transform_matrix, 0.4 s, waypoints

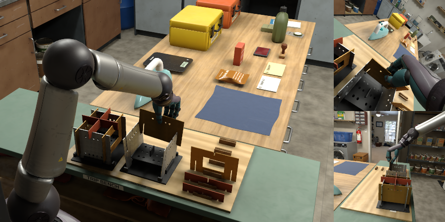R 577 -39 168, 7 8 -99, 97 24 9, 0, tips 16 39 124, 23 52 125, 4 50 125, -12 48 122, -28 49 109. Base. Camera -379 -576 886, 75 40 -53, 49 -87 2
matrix: -0.251 0.966 0.070 0.577 0.966 0.245 0.081 -0.039 0.061 0.088 -0.994 0.168; gripper: 0.000; thumb: 0.016 0.039 0.124; index: 0.023 0.052 0.125; middle: 0.004 0.050 0.125; ring: -0.012 0.048 0.122; little: -0.028 0.049 0.109
base: 0.000 0.000 0.000

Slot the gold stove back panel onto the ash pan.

matrix: -0.250 0.966 0.070 0.577 0.966 0.245 0.081 -0.032 0.061 0.088 -0.994 0.163; thumb: 0.016 0.059 0.116; index: 0.020 0.038 0.119; middle: 0.005 0.047 0.124; ring: -0.012 0.045 0.120; little: -0.028 0.050 0.109
